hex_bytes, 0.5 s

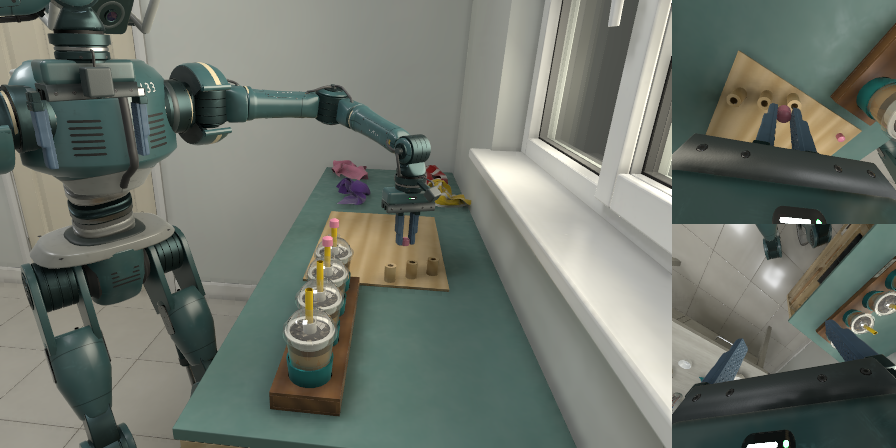R -325 139 625, 0 100 0, 70 0 72, 110. L 166 408 974, 0 100 0, -98 0 -21, 19. Base. Camera 530, 1 36 93, 100 -1 0

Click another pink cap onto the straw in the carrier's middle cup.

800800800800800800000B93BEB59D7FE80095DFFF800800800
